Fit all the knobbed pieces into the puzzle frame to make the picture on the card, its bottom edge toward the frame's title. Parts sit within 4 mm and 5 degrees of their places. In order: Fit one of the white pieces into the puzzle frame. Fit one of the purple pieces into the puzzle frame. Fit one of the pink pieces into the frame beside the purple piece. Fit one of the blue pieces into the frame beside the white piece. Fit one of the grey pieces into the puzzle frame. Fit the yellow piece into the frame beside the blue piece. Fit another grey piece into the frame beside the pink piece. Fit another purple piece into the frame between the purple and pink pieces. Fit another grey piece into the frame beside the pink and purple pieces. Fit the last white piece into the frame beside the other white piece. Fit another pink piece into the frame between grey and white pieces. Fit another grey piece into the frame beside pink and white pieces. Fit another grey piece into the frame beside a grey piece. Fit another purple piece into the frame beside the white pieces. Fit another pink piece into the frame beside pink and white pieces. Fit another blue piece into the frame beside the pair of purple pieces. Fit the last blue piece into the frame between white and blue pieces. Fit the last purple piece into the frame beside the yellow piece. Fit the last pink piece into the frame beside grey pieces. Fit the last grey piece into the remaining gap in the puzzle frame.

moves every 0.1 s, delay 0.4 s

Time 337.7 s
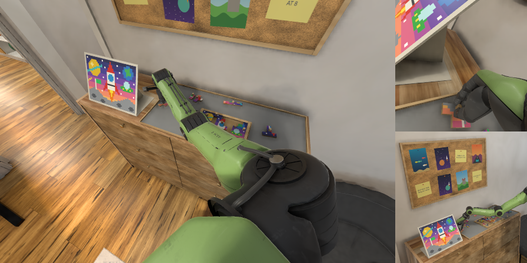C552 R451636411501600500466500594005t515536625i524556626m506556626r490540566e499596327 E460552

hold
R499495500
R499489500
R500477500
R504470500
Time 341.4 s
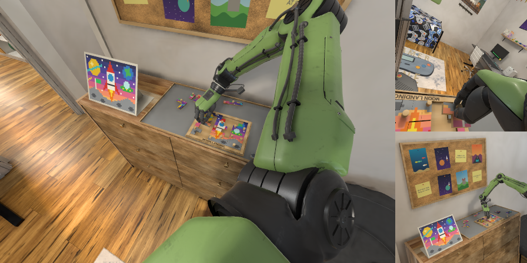C552 R508621357493599492421490439005t515537624i524556625m506557625r490541563e559526336 E460552

hold
R499504501e501506500
R499510501e500512500
R500512500e500513500
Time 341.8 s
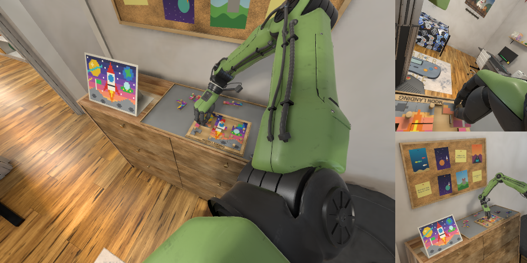C552 R508622356496599490425491435005t515537624i524556625m506557625r490541563e554525338 E460552

R500507500e500507500
R500502500
hold
hold
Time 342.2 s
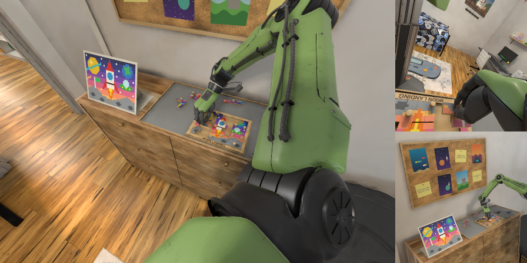C552 R508621356496599490425490435005t515537624i524556625m506557625r490541563e554524338 E460552

hold
R500505500501500500500
R500510499502500500500
R500513498503500500500
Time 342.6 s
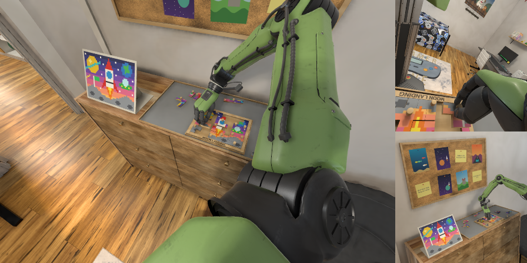C552 R508621356496599490425490435005t515537624i524556625m506557625r490541563e554525338 E460552

R500514499504500499500
R500512499504500499500
R499508499
R499504499
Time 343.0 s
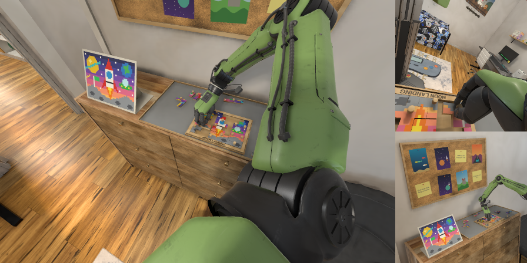C552 R509624356496600492424492435005t515537624i524556625m506557625r490541563e554525338 E460552

R500501500501500500500
R500500500
hold
hold
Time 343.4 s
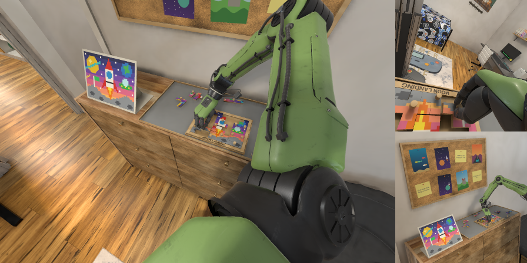C552 R509628355497600496424495435005t515537624i524556625m506557625r490541563e553527338 E460552

R500503499
R500505499501500500500
R499505499502500500500
R499504499
R499503499501500500500
R499503499501499499500
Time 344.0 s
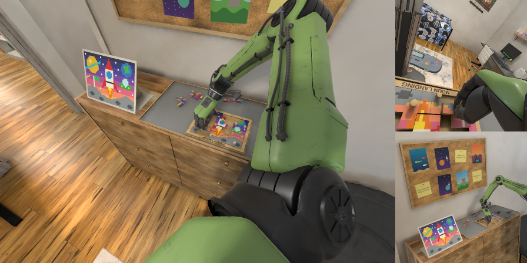C552 R509629355497600497424496435005t515537624i524556625m506557625r490541563e553527338 E460552

hold
R499500500
hold
hold
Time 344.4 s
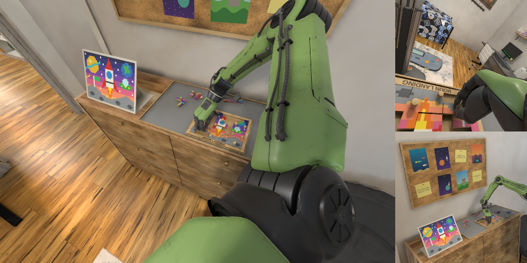C552 R508631355497600499424497435005t515537624i524556625m506557625r490541563e553527339 E460552

Rt500502500i500499500
Rt500501500
Rt500499500i500501500m500501500
Rt500498500i500502500m500503500
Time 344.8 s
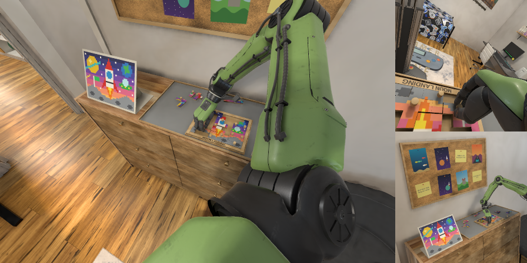C552 R508631355498600500425498434005t515537624i524556625m506557625r490541563e552527339 E460552

Rt500497500i500504500m500504500
hold
Rr500500501
Rr500499502
Rr500499503
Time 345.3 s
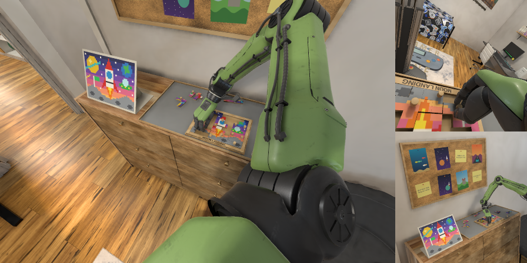C552 R508631355498600500425498434007t515535625i524557626m506558625r490541563e552527339 E460552

hold
R500498500499500501500
R500487501496500502500
R501477503494502503500t500497500i500503500m500502500
R506482514496510501500
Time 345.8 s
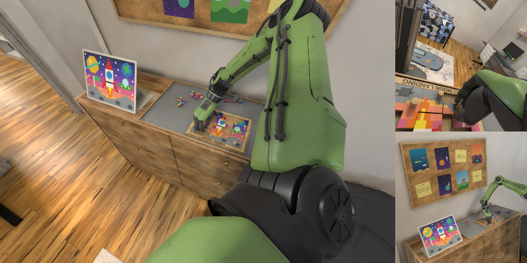C552 R508631355498600500425498434012t515533625i524560626m506561625r490540565e552527339 E460552

R513494527499518498500m500502500
R518501536500525496500
R521501541501528496500
R523501541501529497500
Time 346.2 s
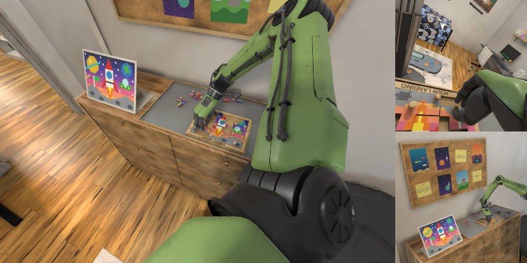C552 R508626355495600495424493435014t515533625i524561626m506561625r490540566e554526338 E460552

R525500540501530497500
R526500538500530498500
R527500537500530498500
R529501535499530499500
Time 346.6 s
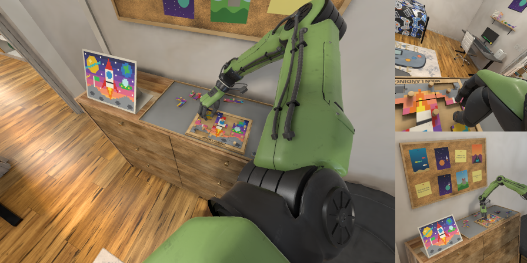C552 R515625369498600495407496464018t515530625i524563626m506563625r490540566e561530336 E460552

R530501533499530500500
R531500531499530500500
R532499530499529500500
R532499528498529501500
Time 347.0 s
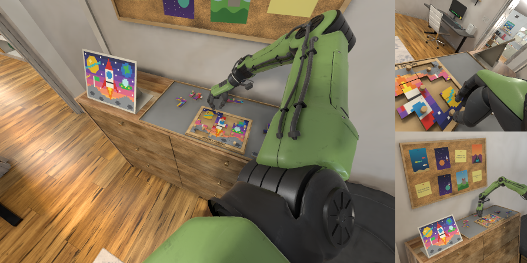C552 R527625386499600496400499508018t515530625i524563626m506563625r490540566e568534334 E460552

R531499525498529502500
R527499520499524502500
R521499515499518502500
R511500508500510501500
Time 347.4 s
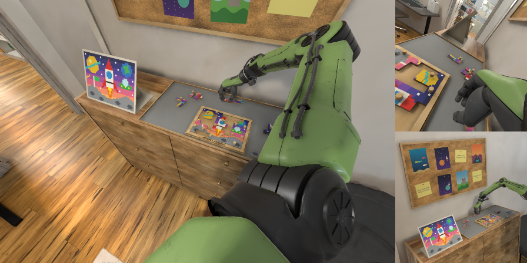C552 R540625399497600494413500550018t515530625i524563626m506563625r490540566e572538333 E460552

hold
hold
hold
hold
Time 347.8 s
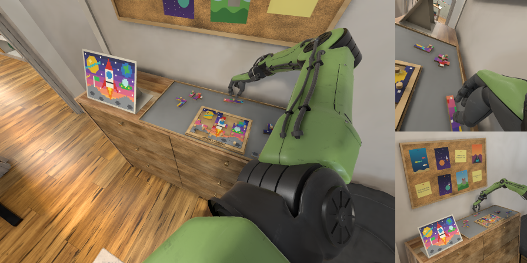C552 R552624408491599493436499577018t515530625i524563626m506563625r490540566e575540332 E460552

hold
R499507499501500498500
R499514498502499495500
R499516498503499494500
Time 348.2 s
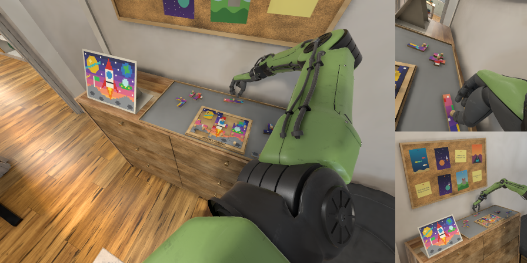C552 R553624409491599494439499579018t515530625i524563626m506563625r490540566e575541332 E460552

R499513499504500495500t500502500i500499500
R499510499503500497500t501504499i499498499m500498499r500500499
R499507499502500497500t500504500i500496500m500497500r500500501
R500504500t500505500i500495500m500495500
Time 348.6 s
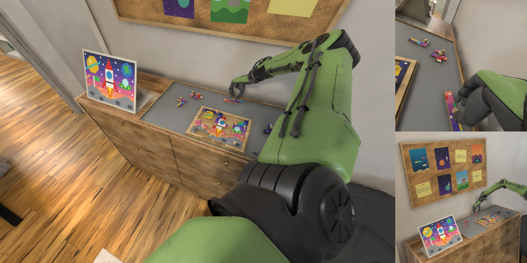C552 R552628409495600496438500578018t515530625i524563626m506563625r490540566e575541332 E460552

Rr500500501
Rt500504500i500494500m500495500
Rt500505500i500494500m500495500
Rt500500499i500499500m500495500
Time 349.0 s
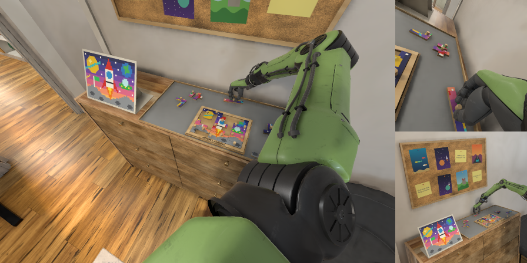C552 R552632408500600500438501579012t515534624i524561625m506561625r490540566e574541333 E460552

Rt500504499i499498499m500499499r500500499
R499499500r500500498
R500490500498500504500m500501499r500500497
R501480501495500508500t501503499
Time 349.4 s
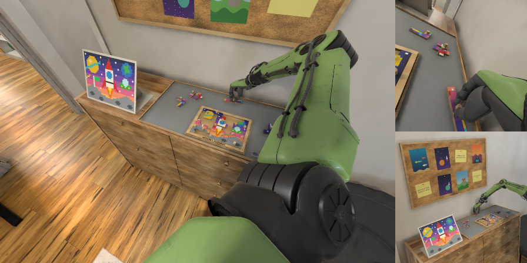C552 R552632408501600500438501579004t515537625i525556626m506556626r490540567e574541333 E460552

R502474501494500509500
R500474499494498507500
R492483494497491503500
R483494487500483499500
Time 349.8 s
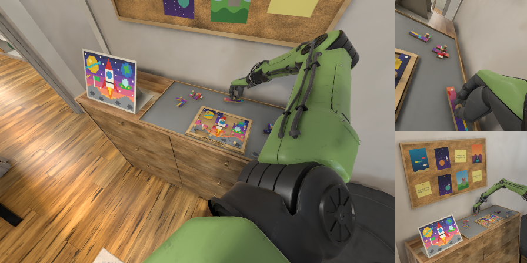C552 R552630408497600498438500579005t515537625i524556626m506557625r490540564e574541332 E460552

R476500481502476498500
R474501477503472498500
R473500475503470499500
R474500474503471499500
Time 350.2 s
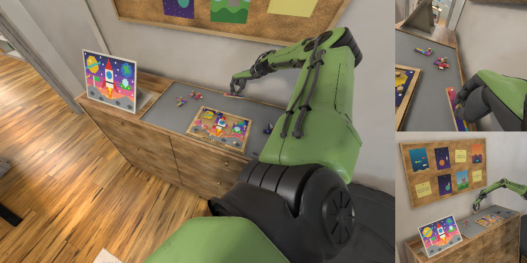C552 R550621407490599491431500573005t515537624i524556626m506557625r490540563e575540332 E460552

R475500472502471500500
R475499470501470501500
R476498468500471502500
R476498466500471503500
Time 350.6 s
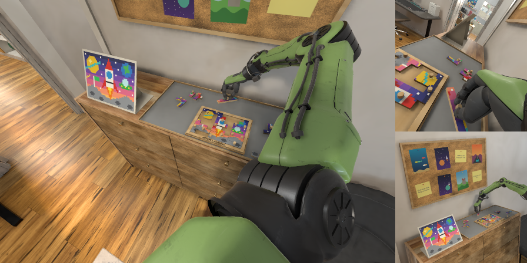C552 R540621397496600492408499539005t515537624i524556626m506557625r490540563e572537333 E460552

R477498464499471504500
R479497464498472504500
R483497470498476503500
R488497477498482503500
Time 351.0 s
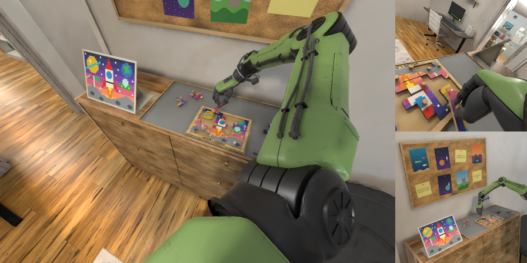C552 R529621385497600493400497497005t515537624i524556626m506557625r490540563e569534334 E460552

R494498487498491502500
R499499495499497501500
R501500499
hold
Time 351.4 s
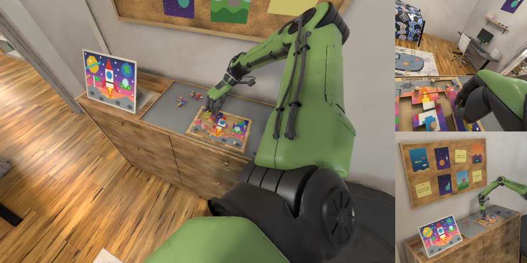C552 R521620371496599490409492459005t515537624i524556626m506557625r490540563e563531336 E460552

hold
R499496500e500496500
R499492500e500492500
R500491500e500491500
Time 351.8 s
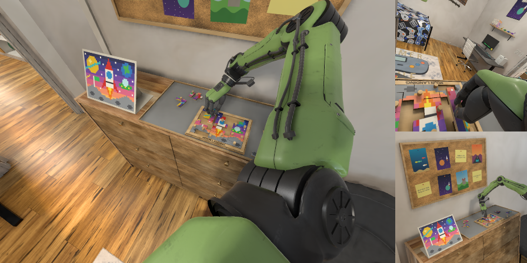C552 R520620369495599489411490455005t515537624i524556626m506557625r490540563e562530336 E460552

hold
hold
hold
hold
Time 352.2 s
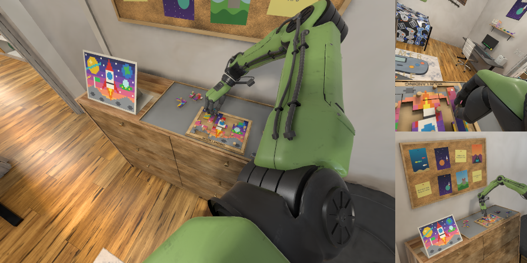C552 R520620369495599488411490455005t515537624i524556626m506557625r490540563e562531336 E460552

hold
R499512499502502497500
R500523499503504495500
R500523498504504496500
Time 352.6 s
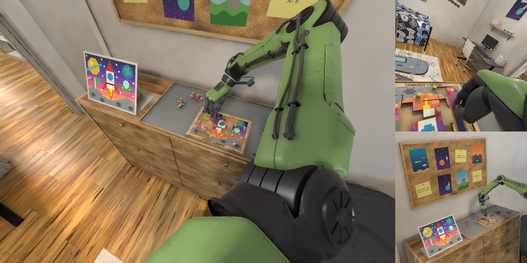C552 R520620369495599488411490455005t515537624i524556626m506557625r490540563e562530336 E460552

R499517499504502498500
R499511499503500499500
R499508499502500499500
R499504500502500499500
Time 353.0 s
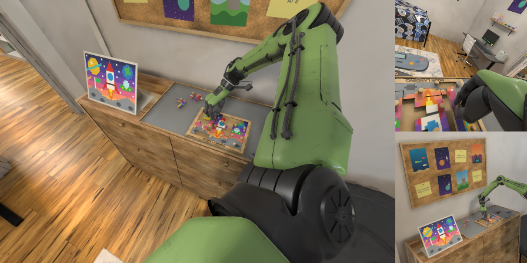C552 R520626369499600491409495458005t515537624i524556626m506557625r490540563e561531337 E460552

hold
hold
hold
hold
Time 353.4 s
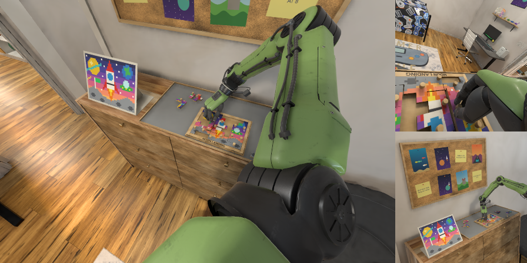C552 R520631368501600495409499459005t515537624i524556626m506557625r490540563e561532337 E460552

R501500499
R501502499
R500504499501500500500
R499505499
R499504499
R500503500501500499500
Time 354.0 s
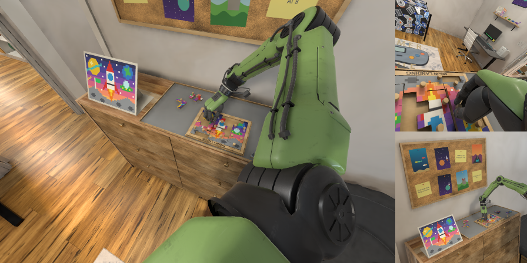C552 R520632368501600496409499458005t515537624i524556626m506557625r490540563e561533337 E460552

R500502500
hold
hold
hold
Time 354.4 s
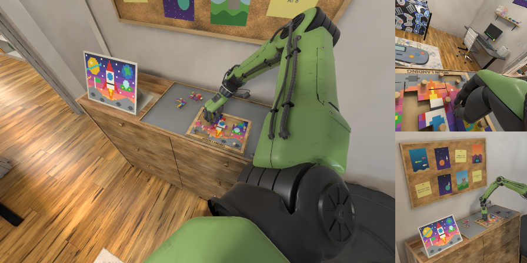C552 R520633368501600497409500459005t515537624i524556626m506557625r490540563e561533337 E460552

Rr500500499
Rt500501500i500499500
Rt500499500i500501500m500501500r500500501
Rt500498500i500502500m500503500r500500501
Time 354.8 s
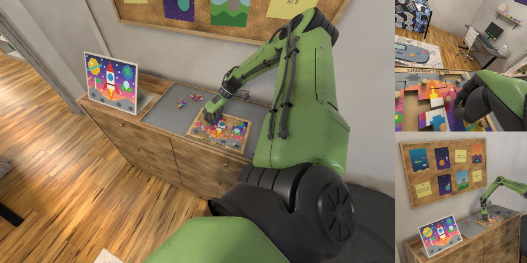C552 R520634368502600498409501458005t515537624i524556626m506557625r490540563e560533338 E460552

Rt500496500i500504500m500504500
hold
Ri500503500m500501500
Rr500500501
Rr500500502
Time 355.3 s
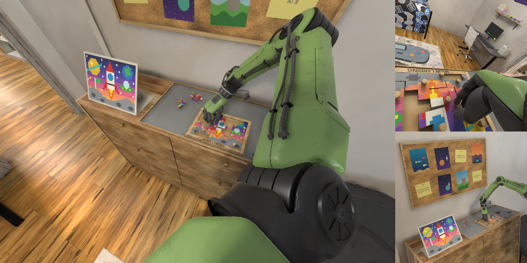C552 R520634368502600498409501458008t515535625i524558626m506559625r490540564e560533338 E460552

hold
R500499500i500499499
R500492500497500502500
R500485501496500503500t500498500i500502500m500502500
R500484501496500502500
R501487500496500501500m500502500
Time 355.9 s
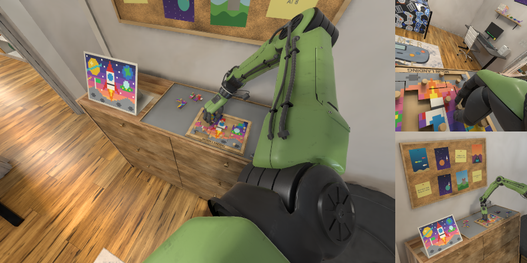C552 R520634368502600498409501458014t515532625i524561626m506561625r490540565e560533338 E460552

R500492499498500501500
hold
hold
hold
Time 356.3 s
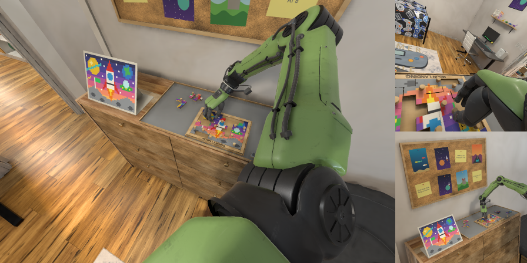C552 R520628368499600492409496458017t515531625i524563626m506563625r490540566e561532337 E460552

B501500504
B503500516
B506500533
R498500500 B508500549
B510501560
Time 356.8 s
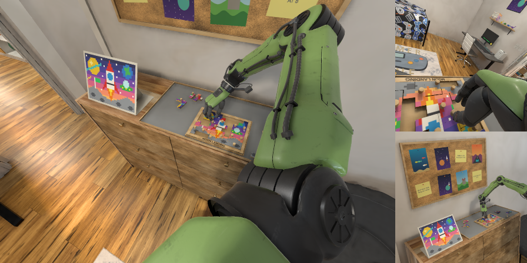C552 R520626368498600491409494458018t515531625i524563626m506563625r490540566e562532337 E460552

R497499500500499499500 B512501567
B513501569
B512501567
B510501560
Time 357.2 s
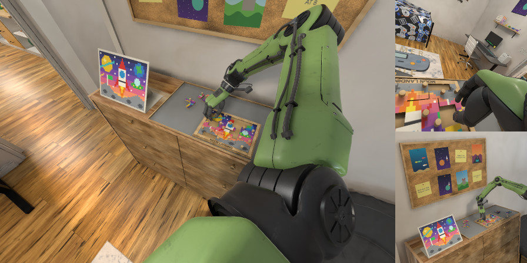C552 R520626368497600491409494459018t515530625i524563626m506563625r490540566e561532337 E460552

B508500549
B506500534
R502500499 B503500517
hold
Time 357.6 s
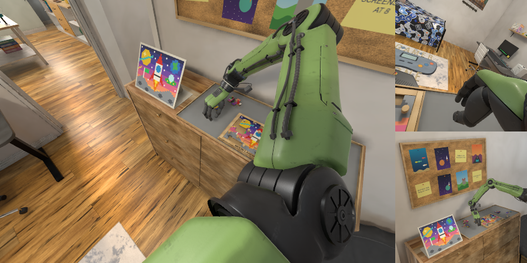C552 R520626368498600491410495458018t515530625i524563626m506563625r490540566e561532337 E460552

R503500499
hold
R500499500500501500500
hold
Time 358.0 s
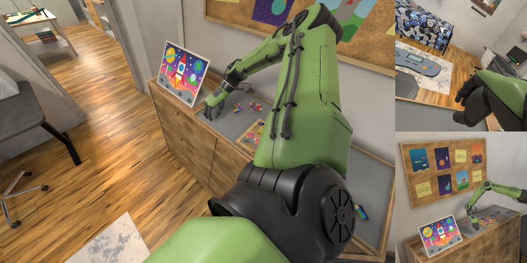C552 R520626368499600491410495458018t515530625i524563626m506563625r490540566e562532337 E460552

hold
hold
R509500510500507499500
R520501521501514498500
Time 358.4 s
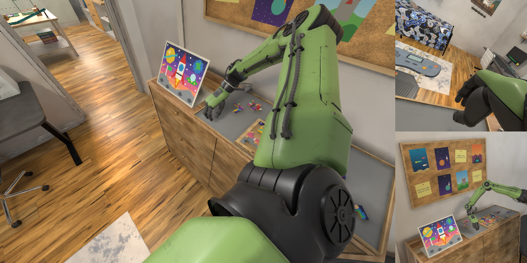C552 R520626368498600491409494458018t515530625i524563626m506563625r490540566e561532337 E460552

R531502529501520498500
R538502533501524498500
R543501533501526498500
R545501531501526498500
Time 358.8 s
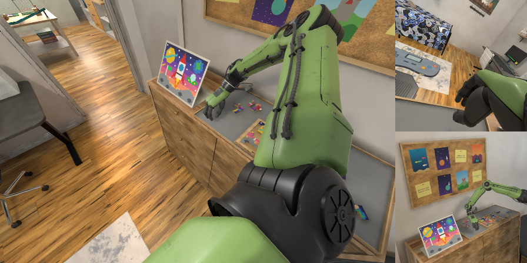C552 R522626370498600491408495462018t515530625i524563626m506563625r490540566e562532337 E460552

R547501528500526498500
R549500524500525498500
R551501521500525499500
R552501517500525499500
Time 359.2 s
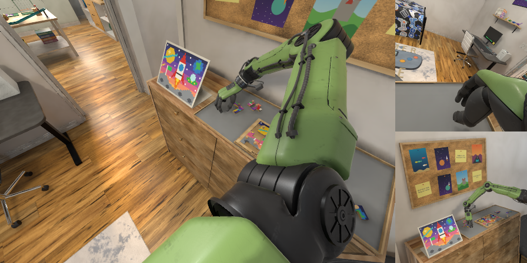C552 R537627383498600492400498494018t515530625i524563626m506563625r490540566e570538334 E460552

R553500514499525499500
R552500511500524500500
R543500507500520500500
R532499504500515500500
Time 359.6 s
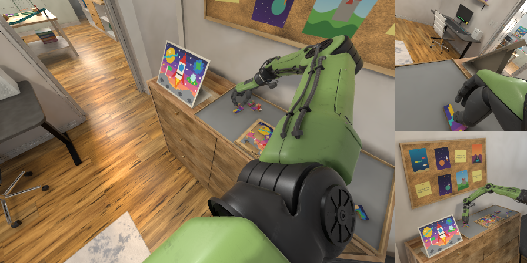C552 R558627393497600493405500532018t515530625i524563626m506563625r490540566e578544330 E460552

R518499502500508499500
R506500501
hold
R498500500500500500500
